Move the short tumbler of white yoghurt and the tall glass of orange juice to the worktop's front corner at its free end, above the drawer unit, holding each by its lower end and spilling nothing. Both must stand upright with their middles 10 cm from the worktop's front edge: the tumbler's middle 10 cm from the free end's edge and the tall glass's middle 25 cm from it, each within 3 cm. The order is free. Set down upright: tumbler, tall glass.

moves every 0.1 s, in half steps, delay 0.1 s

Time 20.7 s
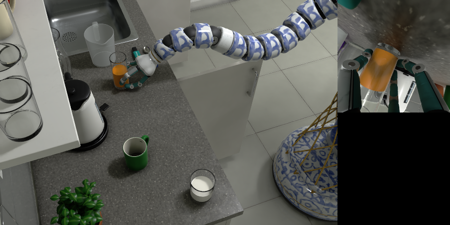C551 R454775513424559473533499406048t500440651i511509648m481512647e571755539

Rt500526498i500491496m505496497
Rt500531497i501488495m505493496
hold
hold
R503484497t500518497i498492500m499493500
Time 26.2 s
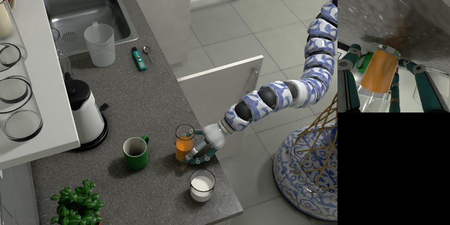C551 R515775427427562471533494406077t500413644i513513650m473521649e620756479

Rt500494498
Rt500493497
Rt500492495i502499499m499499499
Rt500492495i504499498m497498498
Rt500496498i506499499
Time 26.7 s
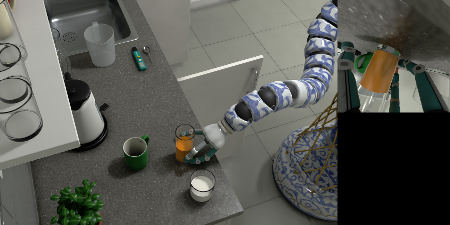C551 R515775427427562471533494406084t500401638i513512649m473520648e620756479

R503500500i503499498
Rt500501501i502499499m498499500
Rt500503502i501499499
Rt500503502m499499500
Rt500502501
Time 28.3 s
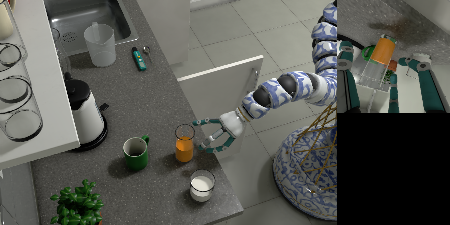C551 R531759430427561470533494406087t500402639i518511646m470518647e637747472

R548438513
R532460507
Re497506489
hold
hold
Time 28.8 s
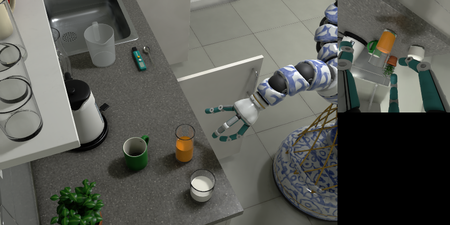C551 R538749432427562470533494406087t500402639i518511646m470518647e641744470

R503498500500500500500
hold
hold
hold
hold
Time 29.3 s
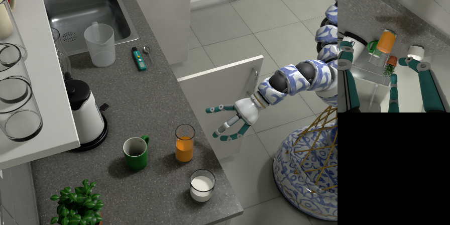C551 R538749432427562471533494406087t500402639i518511646m470518647e641744469

hold
hold
hold
hold
hold
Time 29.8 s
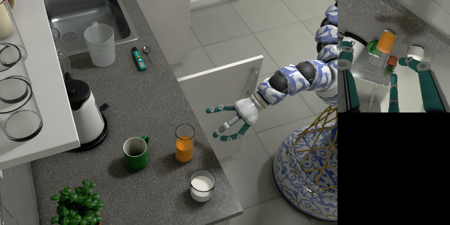C551 R538749432427562471533494406087t500402639i518511646m470518647e641744469

done
